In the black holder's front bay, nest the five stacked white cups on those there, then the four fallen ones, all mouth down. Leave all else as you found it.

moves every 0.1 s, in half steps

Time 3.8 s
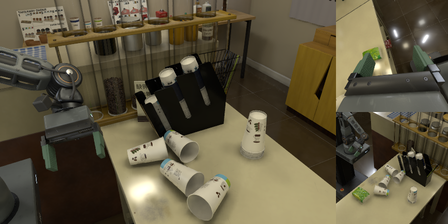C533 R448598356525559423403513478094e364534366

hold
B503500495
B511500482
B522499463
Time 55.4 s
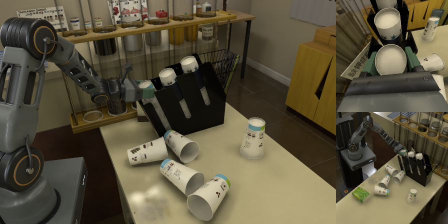C533 R480622483590520539539501408061e416547413

R506522501
R504510501
hold
hold
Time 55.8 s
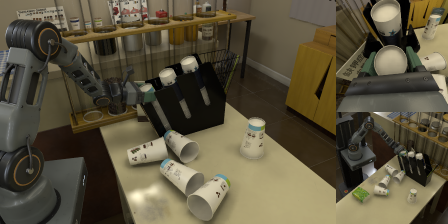C533 R481625483590521538539500408069e416549415

hold
hold
hold
hold
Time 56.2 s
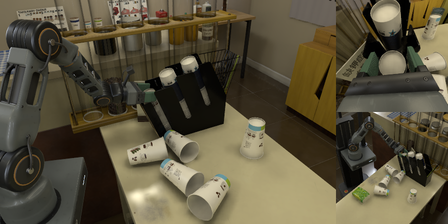C533 R481625483590521538539500408069e417548415

hold
R481484492
R465468482500500502511
R476454468498502508500
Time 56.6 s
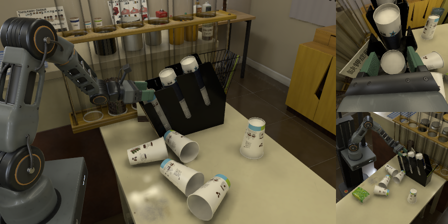C533 R478623482590522538539500408069e414546411

R505448460495506513500
R543444452495510515500
R569444447495510515500
R585452447495510515500
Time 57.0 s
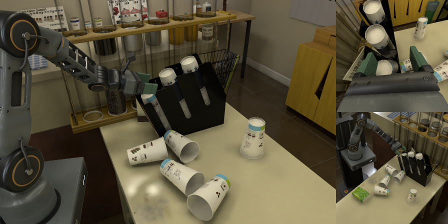C533 R482611473589531533535501406080e412539397

R593462449495510515500
R598478456493508513500
R605494461493508513500
R607510468495506511500
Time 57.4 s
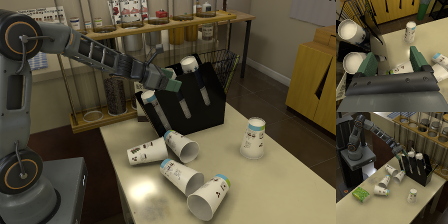C533 R506605462586544525528500404080e417539394

R608520474495506511500
R609528481496506509500
R608536485496504507500
R605542486499502506500
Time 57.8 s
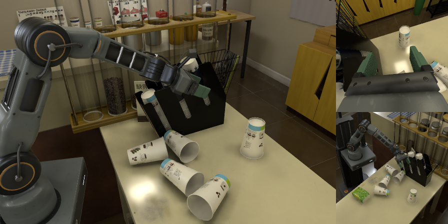C533 R530610458584550521525499403080e431546399

R603544488499502506500
R601548487
R601552487500502502500
R599556487
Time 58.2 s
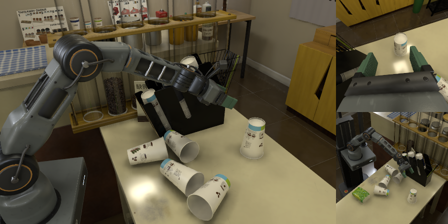C533 R552620456582553520524499403080e447558403

R593558487
R582562491
R569560494502500500500
R551552499
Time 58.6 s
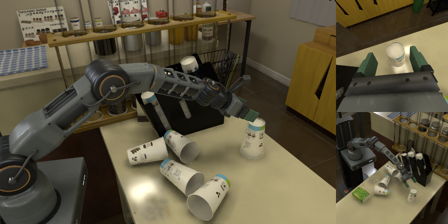C533 R571633454582553520524500403080e460576405

R533540501
R516524503
hold
hold
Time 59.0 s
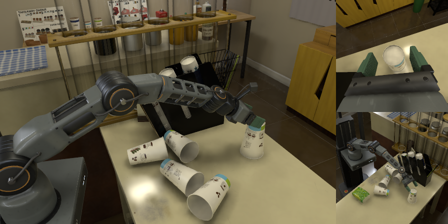C533 R575638454582553520524500403080e464583406

hold
hold
hold
R500500502
hold
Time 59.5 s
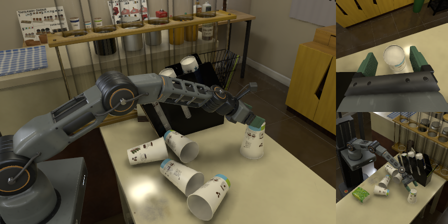C533 R575638454582553520524500403080e464583406

hold
hold
R512518503500500500497
R522534503
R526542504
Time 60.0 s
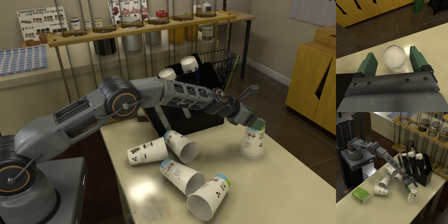C533 R577642455582554520524500403080e466588407

R524536503
R518526502
R514518503502500500497
R506508501
